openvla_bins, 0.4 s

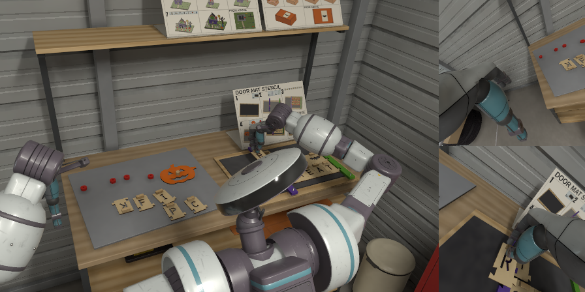R 170 11 1766, -5 85 53, -43 -49 76, 6, tips 21 45 153, 29 71 154, 6 71 155. L -470 169 1041, -6 85 52, 65 43 -62, 119, tips 21 14 152, 30 -130 154, 6 -130 154. Base. Camera 1021, 6 -85 -53

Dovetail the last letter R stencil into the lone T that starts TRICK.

184 106 171 128 129 130 0 128 128 128 128 128 128 128 128 128 128 128 128 128 128 128 255 128 128 128 128 128 128 128 128 128 128 128 128
